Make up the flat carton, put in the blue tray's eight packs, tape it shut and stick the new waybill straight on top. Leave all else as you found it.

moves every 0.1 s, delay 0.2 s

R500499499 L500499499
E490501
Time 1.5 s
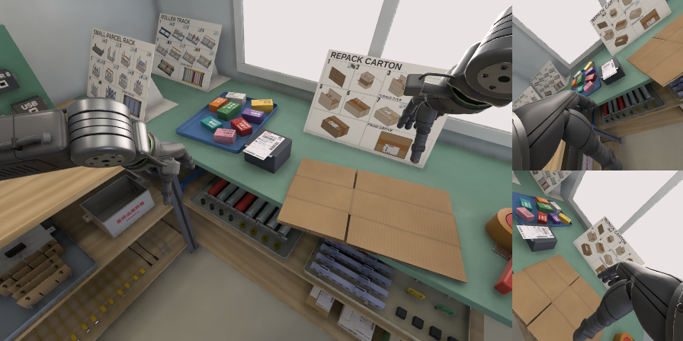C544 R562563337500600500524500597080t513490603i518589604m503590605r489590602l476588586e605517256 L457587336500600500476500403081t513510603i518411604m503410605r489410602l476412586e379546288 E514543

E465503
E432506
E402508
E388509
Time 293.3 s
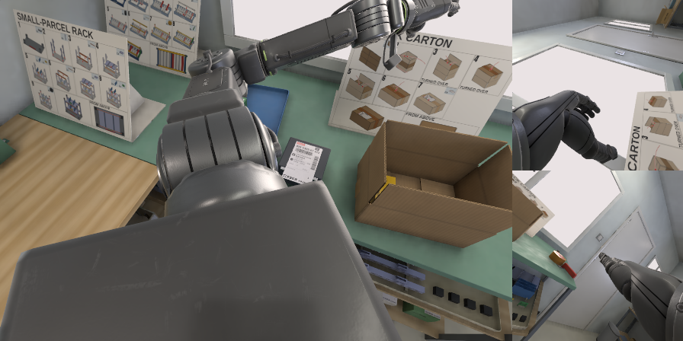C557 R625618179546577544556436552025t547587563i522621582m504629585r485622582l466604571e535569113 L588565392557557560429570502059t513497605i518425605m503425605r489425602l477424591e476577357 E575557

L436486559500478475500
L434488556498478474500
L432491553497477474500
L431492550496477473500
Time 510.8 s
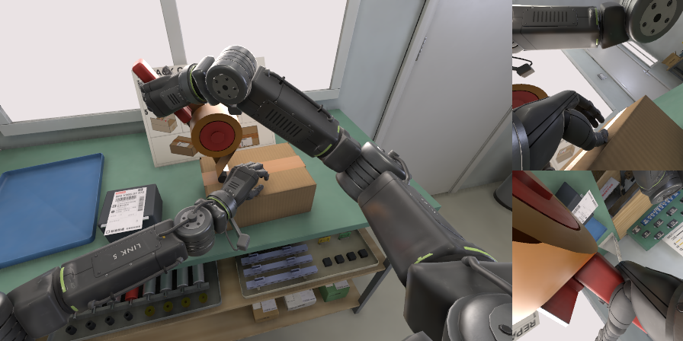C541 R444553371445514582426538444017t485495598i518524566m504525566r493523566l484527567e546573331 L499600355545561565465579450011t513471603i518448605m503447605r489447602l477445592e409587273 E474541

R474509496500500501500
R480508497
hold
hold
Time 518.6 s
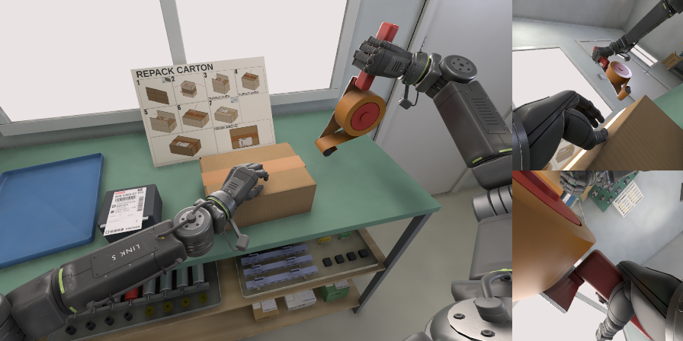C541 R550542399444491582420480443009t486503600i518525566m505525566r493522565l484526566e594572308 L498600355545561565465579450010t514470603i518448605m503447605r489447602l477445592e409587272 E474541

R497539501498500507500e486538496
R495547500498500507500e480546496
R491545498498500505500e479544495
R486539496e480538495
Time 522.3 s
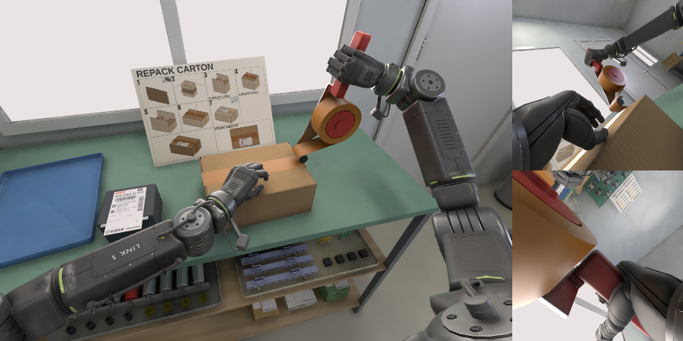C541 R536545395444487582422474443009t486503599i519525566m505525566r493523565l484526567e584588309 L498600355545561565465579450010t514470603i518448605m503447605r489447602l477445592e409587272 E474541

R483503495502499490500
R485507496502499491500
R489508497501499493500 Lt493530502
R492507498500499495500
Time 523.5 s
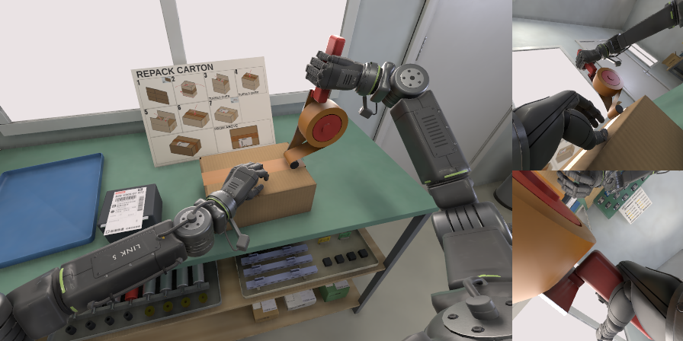C541 R522547391442494581420489442008t486504600i519525566m504525566r493522565l484526566e584587310 L499600355545561565465579450010t513470603i518448605m503447605r489447602l477445592e409587272 E474541

R469502492502499495500e497497504
R469502492502499495500e496497505
R469502492502500495500e496497505
R469503492502500495500e495497506
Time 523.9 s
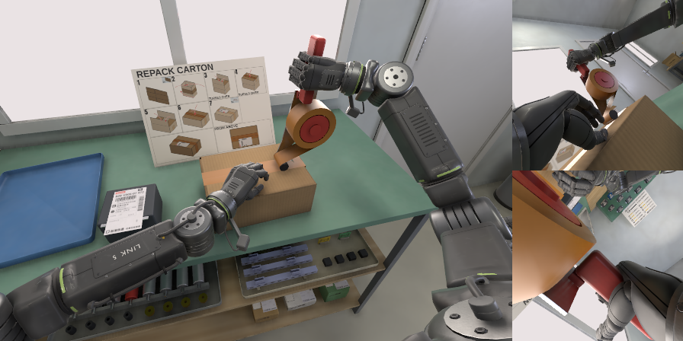C541 R513546389441495581419493441008t486504600i519525566m504525566r493522565l484526566e584586311 L499600355545561565465579450010t513470603i518448605m503447605r489447602l477445592e409588272 E474541

R469503492502500495500e494497506 Lt495531501
R469503493501500495500e493497506
R470504493501500495500e493496507
R471505493502500495500e492497507 Lt495531502
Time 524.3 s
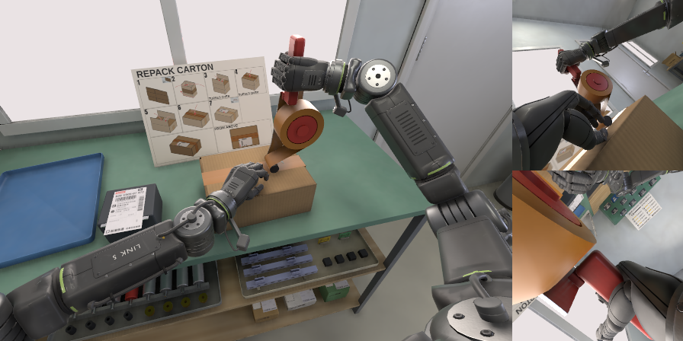C541 R504546386441497581419498441008t486504599i519525566m504525566r493522565l484526566e582584313 L499600355545561565465579450010t513470603i518448605m503447605r489447602l477445592e409587272 E474541

R472505493502499495500e493498506 Lt495530502
R473506493502499495500e492497507
R473507494502499495500e491498507
R472507494502500496500e491499506 Lt495529502
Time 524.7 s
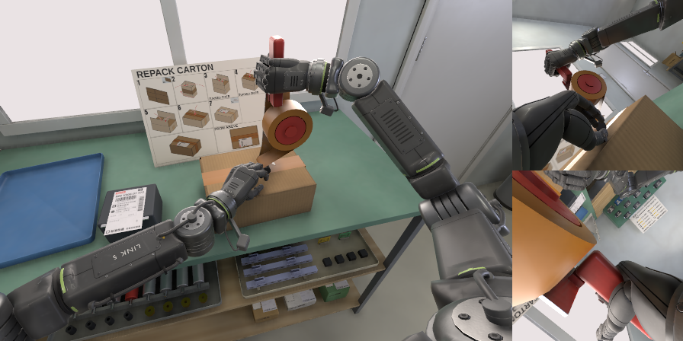C541 R496546384441500581419503441008t486504599i519525566m504525566r493522565l483526566e580582316 L499600355545561565465579450011t513471603i518448605m503447605r489447602l477445592e409588272 E474541

R472508494502500496500e490500506
R472508494502500497500e489501506
R472509494502500498500e488502506
R472509494502500498500
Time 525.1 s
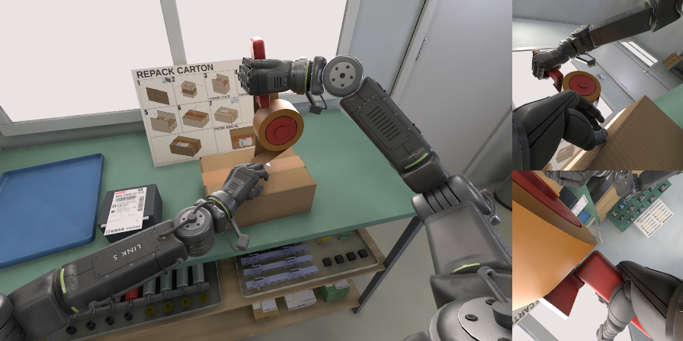C541 R488547382441502581420509441009t485503599i519525566m504525566r493522565l483526566e577580319 L499600355545561565465579450011t513470603i518448605m503447605r489447602l477445592e409588272 E474541

R471509494502500499500 Lt496529502
R471509494502499499500
R471509494501499500500 Lt496528502
R472510494501500500500
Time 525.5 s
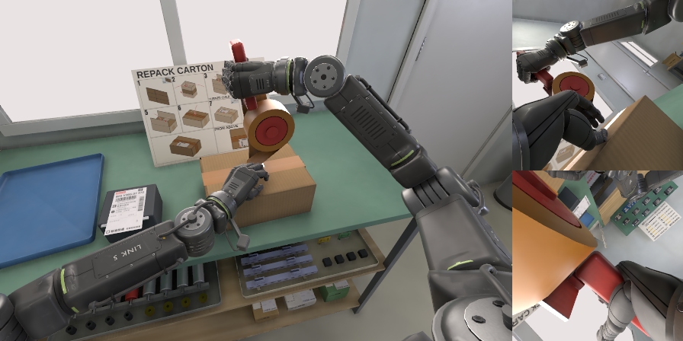C541 R480547380441505581420515441010t485502599i519525566m504525566r493522565l483526566e573578322 L499600355545561565465579450010t513470603i518448605m503447605r489447602l477445592e409588272 E474541

R472510494501500500500
R472510494502500500500 Lt496528503
R472510494502500501500
R472510495501500501500
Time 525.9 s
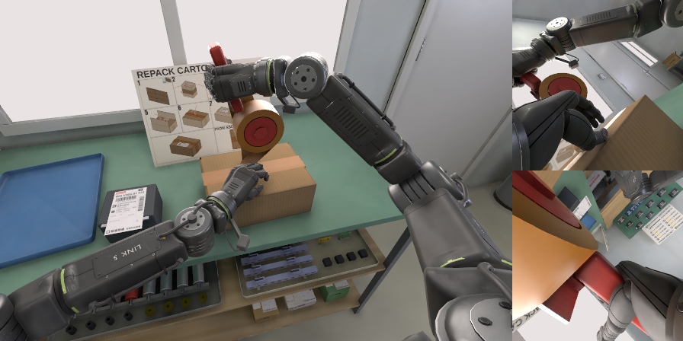C541 R472548377441507581421519441010t485501598i519525566m504525566r493522565l483526567e568577324 L499600355545561565465579450010t513470602i518448605m503447605r489447602l477445592e409588272 E474541

R472510494501500501500
R472510495501500502500
R472510494501500502500
R472510494501500502500
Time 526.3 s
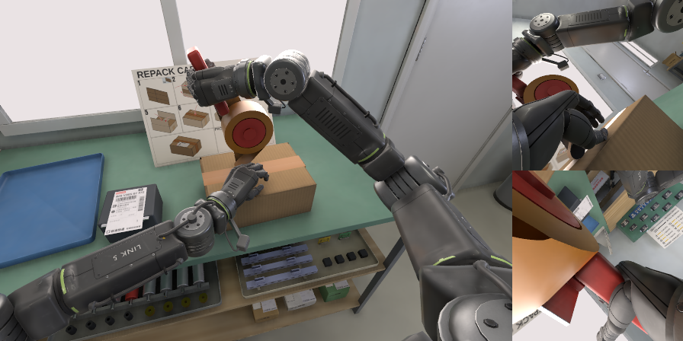C541 R464549375442508581423524442011t484501598i519525566m504525566r493523565l484527567e562577327 L499600355545561565465579450010t513470603i518448605m503447605r489447602l477445592e409588272 E474541

R472510494501500502500 Lt496529502
R472510495501500502500
R472510494 Lt496530502
R473510495500500503500
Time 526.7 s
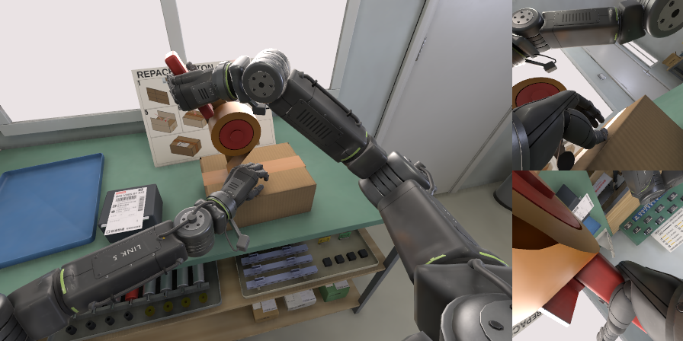C541 R456550373442510581424529442011t484500598i519524566m504525566r493523565l484527567e556576329 L499600355545561565465579450010t513470603i518448605m503447605r489447602l477445592e410588272 E474541

R473510494500500503500
R473510494501500502500
R473510494 Lt495531501
R474509495501500503500
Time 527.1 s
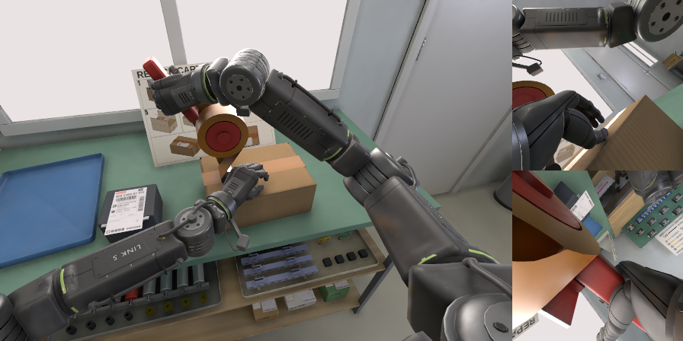C541 R448552371442512581425533442012t484500598i519524566m504525566r493523565l484527567e549575330 L499600355545561565465579450010t514470603i518448605m503447605r489447602l477445592e410588272 E474541

R480508497
hold
hold
Lt495531502
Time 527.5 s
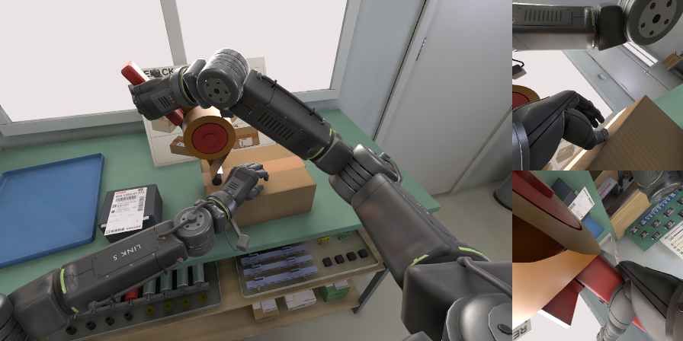C541 R441553369443513581427537442012t484500598i519524566m504525566r493523566l484527567e542574331 L499600355545561565465579450010t514470603i518448605m503447605r489447602l477445592e410588272 E474541

hold
hold
R491507500499500506500
R485508498498500504500
R480510496498499504500
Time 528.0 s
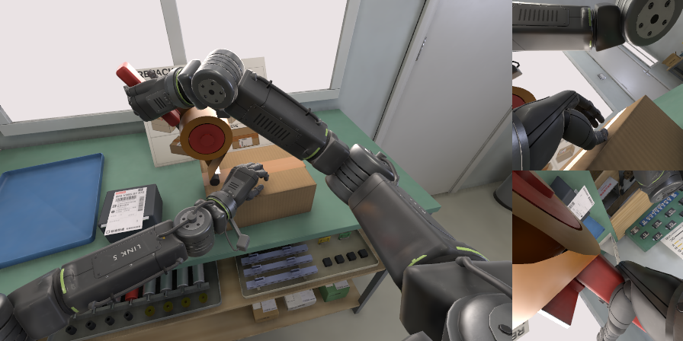C541 R440553368443513581427537443012t484500598i519524566m504525566r493523566l484527567e541574331 L499600355545561565465579450010t514470603i518448605m503447605r489447602l477445592e410588272 E474541

R478510495499499503500
R479510495499499503500
R480510496500500503500
R481511496500500503500
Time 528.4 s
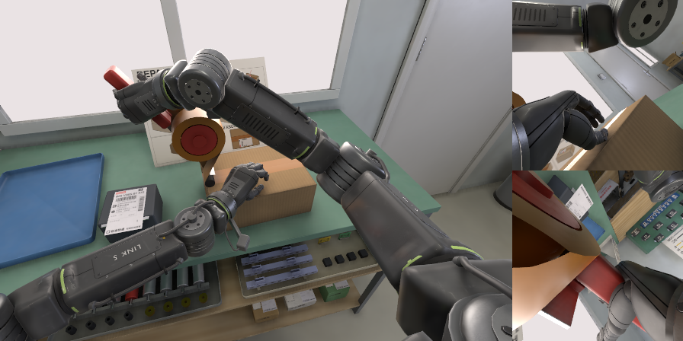C541 R434554367442515580429540442012t484500598i519524566m504525566r493523566l484527567e537573331 L499600355545561565465579450010t514470603i518448605m503447605r489447602l477445592e410588272 E474541

R482511497500500504500
R483511497501500503500
R486508495501500499500t499501500
R488511495502500495500 Lt492531501
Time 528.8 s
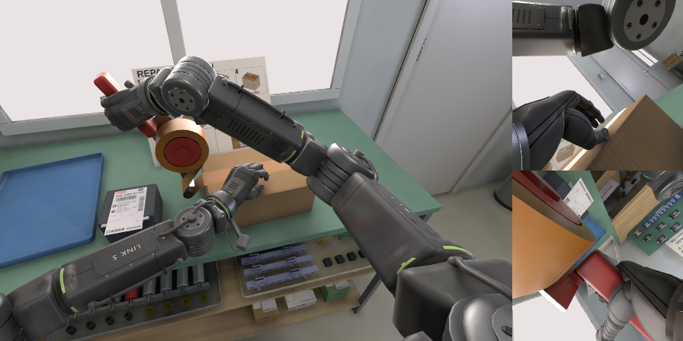C541 R429557365442515580429540442010t486503599i519525566m505525566r493522565l484526566e533573330 L499600355546561565465579450010t515470603i518448605m503447605r489447602l477445592e410588272 E474541

R488515496502500493500
R488517497502500491500l503500494
R489517497502500491500 Lt493531502
R492512497 Lt493530502
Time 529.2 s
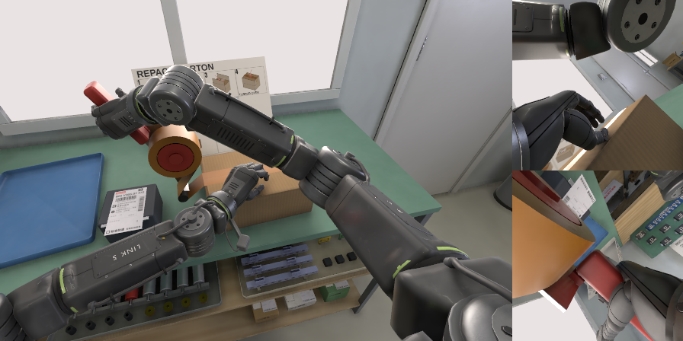C541 R424561364443516581431544443010t485502599i519525566m505525566r493522565l484526566e529574330 L499600355545561565465579450010t514470602i518448605m503447605r489447602l477445592e410588272 E474541

hold
R499502499500500497500
R500500500 Lt492530502
hold
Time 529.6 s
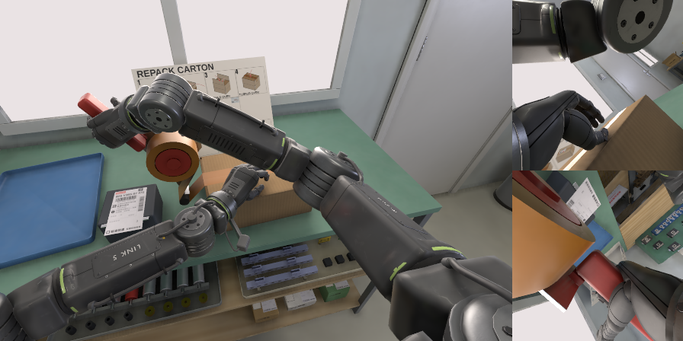C541 R422565363444517581433549443010t485502599i519525566m505525566r493522565l484526566e527574329 L499600355545561565465579450010t514470603i518448605m503447605r489447602l477445592e410588272 E474541

hold
R495506499502500492500
R489512497504500486500
R484518496505501480500
R483520496505501479500
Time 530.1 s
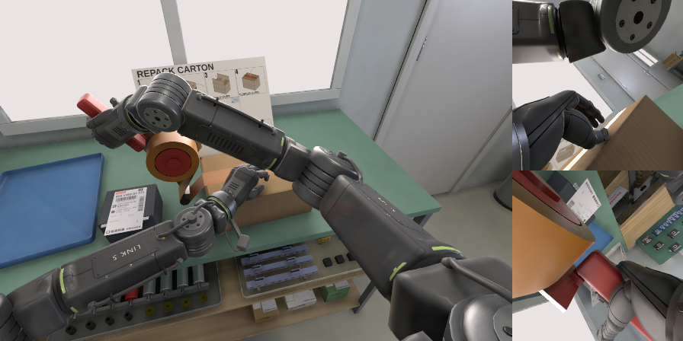C541 R421565363444518581434550444010t485502599i519525566m505525566r493522565l484526566e526573329 L499600355545561565465579450010t514470603i518448605m503447605r489447602l477445592e410588272 E474541

R487518496505501480500 Lt492531501
R492514497505500482500
R502508500503500486500 Lt492532501
R510504503502500490500e503487503
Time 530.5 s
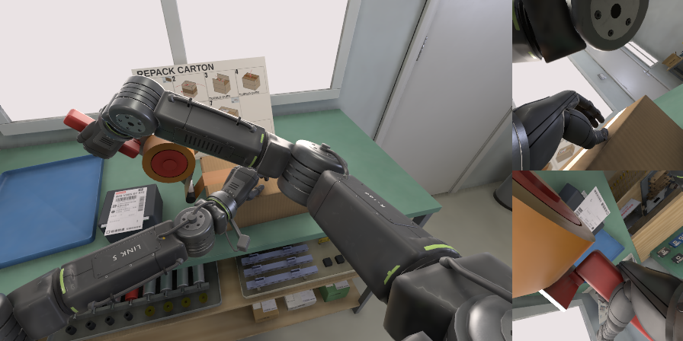C541 R417572362449524583445565447010t485502599i519525566m505525566r493522565l484526566e518569328 L499600355546561565465579450010t514470603i518448605m503447605r489447602l477445592e410588272 E474541

R516500504501500493500e512486506
R518499505501500494500e514488506
R514498505e509491504 Lt492533500
Rt500502500e505494502
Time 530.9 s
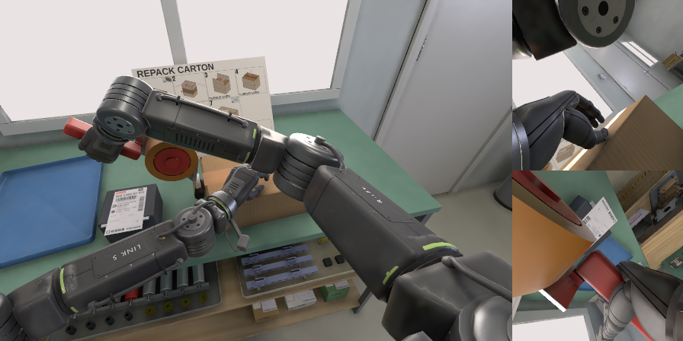C541 R419573362452527584454573450010t485502599i519525566m505525566r493522565l484526566e519564329 L499600355546561565465579450010t514470603i518448605m503447605r489447602l477445592e410587272 E474541

Rt500506501
R502500500500500497500t501508501 Lt492533501
R501500500t501508501
Rt501505501
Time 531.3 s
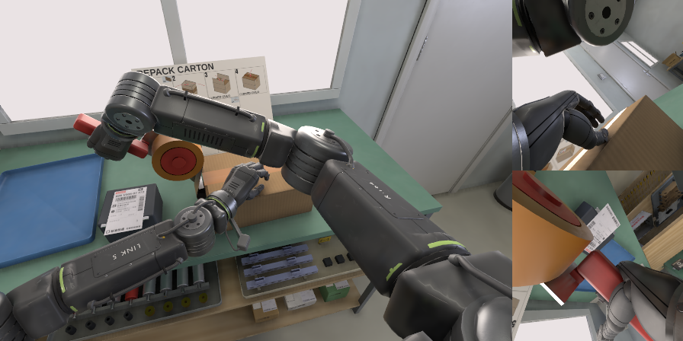C541 R421573363452527584454574450009t485504599i519526567m505525566r493522565l484525565e520563330 L499600355545561565465579450011t514471603i518448605m503447605r489447602l477445592e410587272 E474541

Rt500502500
R502500500501501495500 Lt491534500
R504500500503502491500
R505500501503502489500
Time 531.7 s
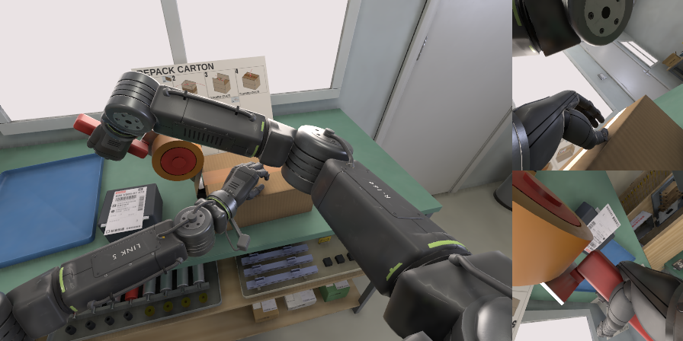C541 R421573363453527584455574450004t486508600i519526567m505525566r493522565l484525565e520563330 L499600355545561565465579450010t514470603i518448605m503447605r489447602l477445592e410587272 E474541

hold
hold
hold
hold
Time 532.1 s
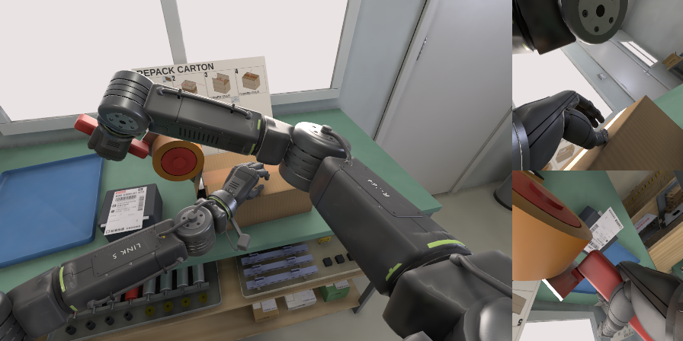C541 R422573363457528586459578453005t486508600i519526567m505525567r494522565l484525565e519561330 L499600355545561565465579450011t513471603i518448605m503447605r489447602l477445592e410587272 E474541

R502500500
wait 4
Lt492532501
hold
hold
R502500501501500496500
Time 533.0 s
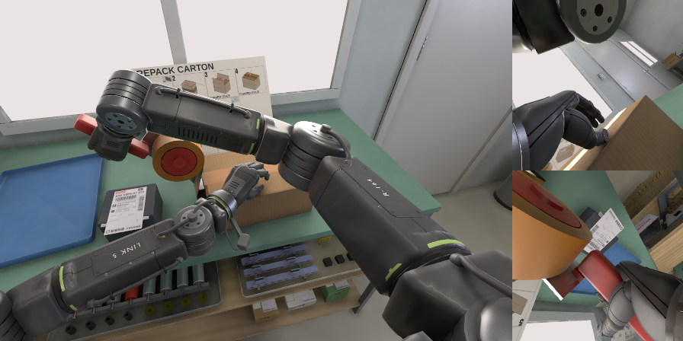C541 R422573363457528586459578453005t486508600i519526567m505525567r494522565l484525565e519561330 L499600355545561565465579450011t513471603i518448605m503447605r489447602l477445592e410587272 E474541

R503500501502501492500e497489499
R504500501503501489500e495482499
R504500501503501489500e495481499
Re496486499
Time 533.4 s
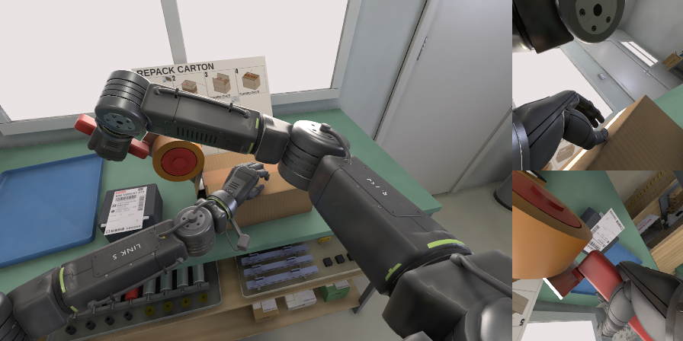C541 R422573363458528586460580454005t486508600i519526567m505525567r494522565l484525565e518561330 L499600355545561565465579450010t514470603i518448605m503447605r489447602l477445592e410587272 E474541

Lt491534500
hold
hold
hold
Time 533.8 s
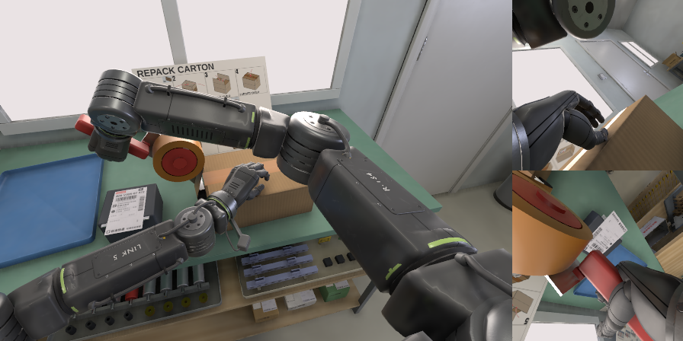C541 R423574363461529587464582456005t486508600i519526568m505525567r494522565l484525565e518557330 L499600355546561565465579450010t513470603i518448605m503447605r489447602l477445592e410587272 E474541

hold
hold
hold
Lt491533501
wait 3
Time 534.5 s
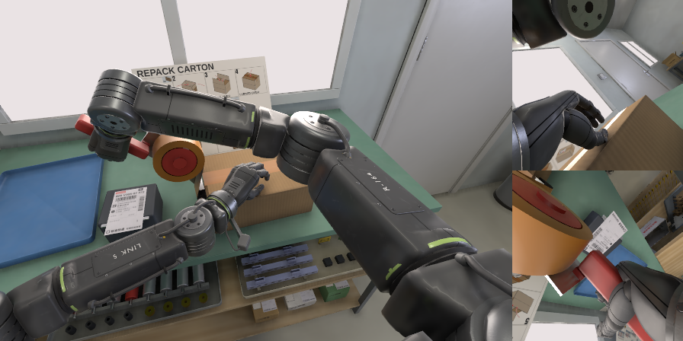C541 R423574363461529587463582456005t487508600i519526568m505525567r494522565l484525565e518557330 L499600355545561565465579450011t513471603i518448605m503447605r489447602l477445592e410587272 E474541

R502502502502501491500e493488498 Lt492533500
R502505504504502487500e488483496
R502505504504502487500e488482496 Lt492532500e503505498
R502503503e492488497
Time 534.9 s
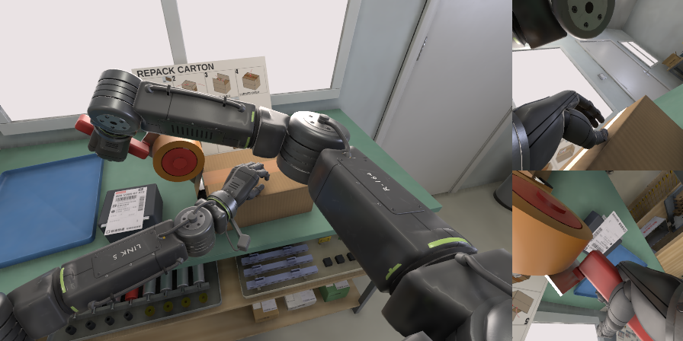C541 R423574363461529587464583457005t487508600i519526568m505525567r494522565l484525565e517556330 L499600355546561565465579450010t513470603i518448605m503447605r489447602l477445592e410587272 E474541

hold
hold
hold
hold
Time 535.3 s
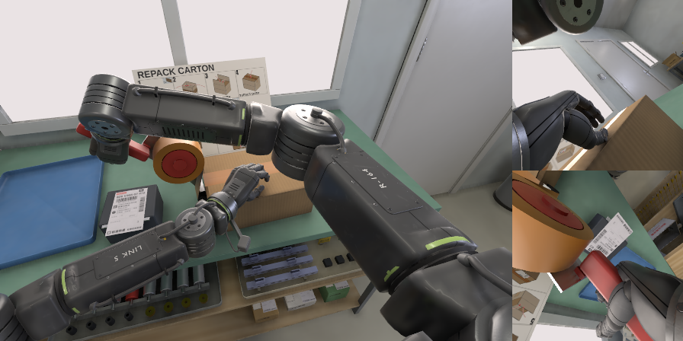C541 R423576364466529589469586460006t487507600i519526569m505525567r494522566l484525565e515554329 L499601355546561565465579450010t513470603i518448605m503447605r489447602l477445592e410588272 E474541

R501503501503500492500e493493497
R500506501505502489500e487486494
R500510501505502488500e489485494
R501513501e491487495
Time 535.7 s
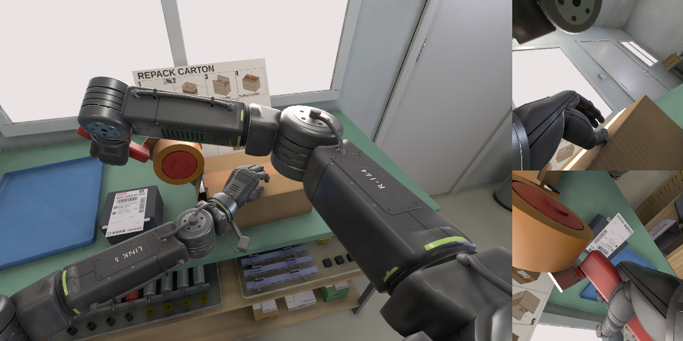C541 R422578364468529590471588462006t487507600i519526569m505526568r494522566l484525565e513553328 L499602355545561565465579450010t513470603i518448605m503447605r489447602l477445592e411589271 E474541

R501514501e495493497
R501514501501499494500e496494497
R501510500
R502507500
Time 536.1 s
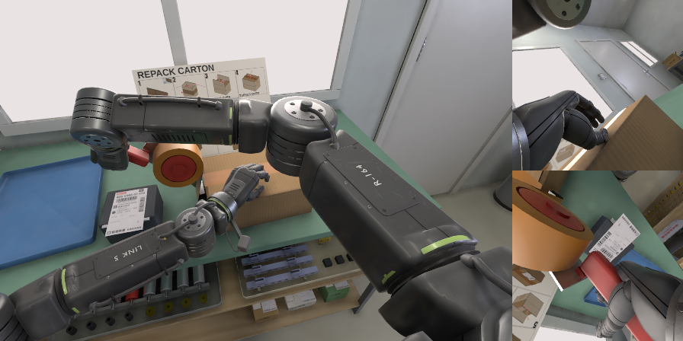C541 R422580364471528591475590465006t487507600i519527570m504525568r493522566l484525565e512550328 L499601355545561565465579450010t513470603i518448605m503447605r489447602l477445592e410588272 E474541

hold
hold
R501500500500499497500 Lt492533501
hold
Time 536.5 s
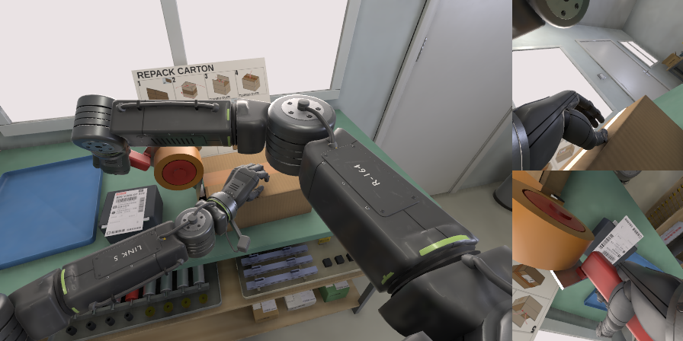C541 R422582364471528591477591465006t487508600i519527570m504526568r493522566l484525565e511549327 L499601355545561565465579450010t513470603i518448605m503447605r489447602l477445592e410588272 E474541

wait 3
R501499501
R502499501 Lt492534501
hold
Lt492535500
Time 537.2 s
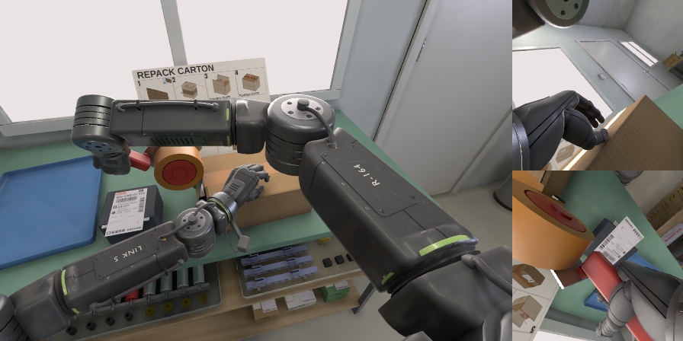C541 R422583364470528591478591465006t487508600i519527570m504526568r493522566l484525565e511549327 L499601355546561565465579450010t513470603i518448605m503447605r489447602l477445592e410588272 E474541

Lt493535500
hold
hold
hold
Lt493534501
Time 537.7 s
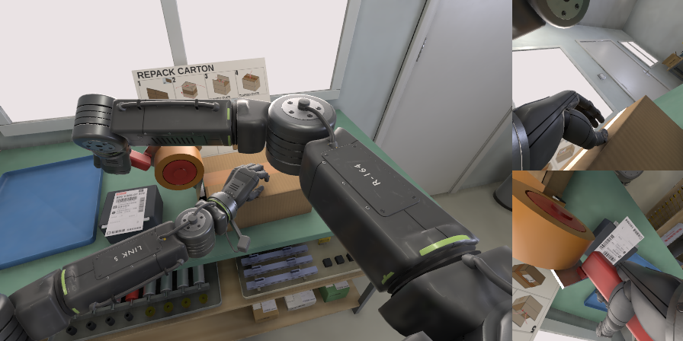C541 R423582364470528591478591465006t487508600i519527570m504526568r493522566l484525565e511549327 L499601355545561565465579450011t513471603i518448605m503447605r489447602l477445592e410588272 E474541

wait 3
R493499498 Lt493533500
R486499496
R479500493
R476500492 Lt493533501
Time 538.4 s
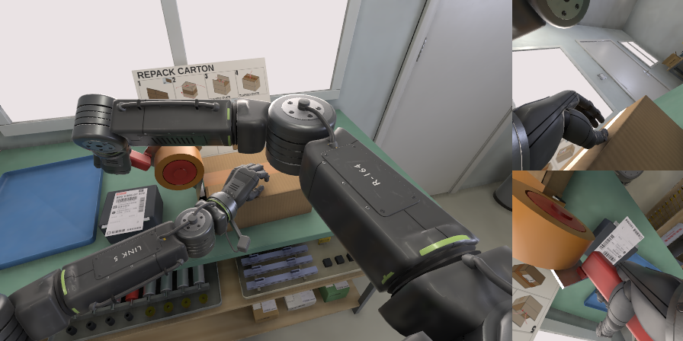C541 R422582364470528591478591465006t487508600i519527570m504526568r493522566l484525565e511549327 L499601355546561565465579450011t513471603i518448605m503447605r489447602l477445592e410588272 E474541

R475500492
R477499493
R483499494
hold
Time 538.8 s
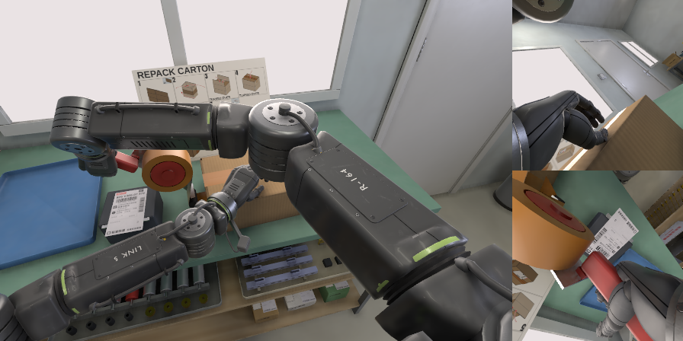C541 R415583362471528591479591465006t487508600i519527570m504526568r493522566l484525565e503549324 L499601355545561565465579450010t513470603i518448605m503447605r489447602l477445592e410588272 E474541

hold
hold
hold
R503483501499500500500 Lt493534501
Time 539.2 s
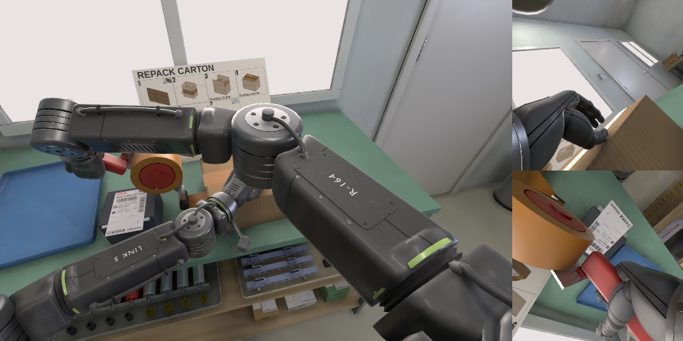C541 R411582361471528591479591465006t487508600i519527570m504526568r493522566l484525565e499550321 L499601355546561565465579450010t513470603i518448605m503447605r489447602l477445592e410588272 E474541

R505465501498501500500e504478499
R506450501497501501500e505464498
R507445501496501501500e505457495
R510444502496501502500e508458495
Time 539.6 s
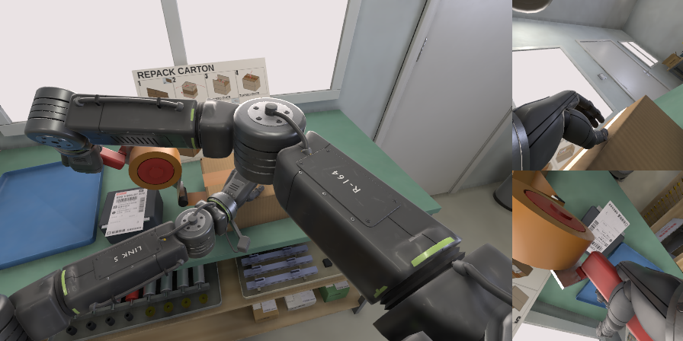C541 R411577361470529591477591464006t487508600i519527570m504526568r493522566l484525565e500548321 L499601354546561565465579450010t513470603i518448605m503447605r489447602l477445592e410588271 E474541

R514445504496501503500e513461496
R521446506496500505500e523465501
R527447508496500507500e531472506
R532448509496500509500e538478509
